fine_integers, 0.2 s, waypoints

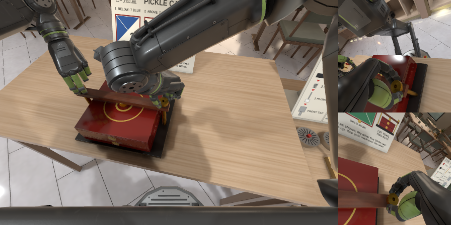R 382 21 155, 0 0 -100, 79 -61 1, 20, tips 15 29 124, 23 63 125, 7 65 125, -10 43 56, -22 42 51. L 439 295 154, -2 0 -100, 84 54 -1, 20, tips 15 -29 124, 24 -63 125, 6 -64 125, -10 -43 56, -22 -42 51. Base. Head 0 55. Camera 95 5 505, 57 0 -82, 0 -100 0
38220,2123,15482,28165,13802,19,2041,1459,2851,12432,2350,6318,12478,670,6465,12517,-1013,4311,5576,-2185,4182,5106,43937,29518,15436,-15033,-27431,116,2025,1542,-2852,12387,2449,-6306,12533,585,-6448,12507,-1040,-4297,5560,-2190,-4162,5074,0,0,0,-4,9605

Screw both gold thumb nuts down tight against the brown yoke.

38327,1909,15587,28564,12822,-116,522,1741,5967,11210,2099,4954,11980,626,5157,11964,-1027,4342,5552,-2117,4094,5186,43868,29456,15502,-15854,-26914,59,503,1742,-5752,11187,2149,-4806,12033,585,-4948,11807,-1064,-4331,5538,-2147,-4158,5070,5,-4,-1,-5,9601
